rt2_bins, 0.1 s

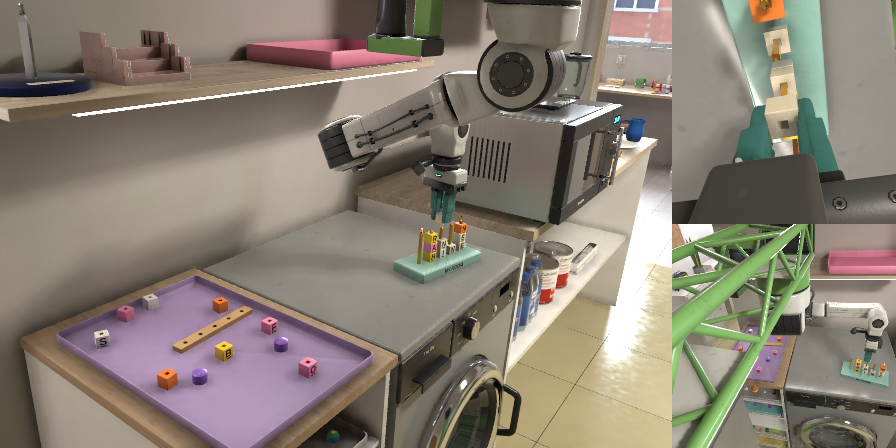R 629 -306 135, 0 0 -100, -99 12 0, 23. Base. Camera -88 896 624, 62 -70 -35, -74 -67 3

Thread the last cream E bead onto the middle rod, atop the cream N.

0 128 128 124 128 128 128 217 128 128 128
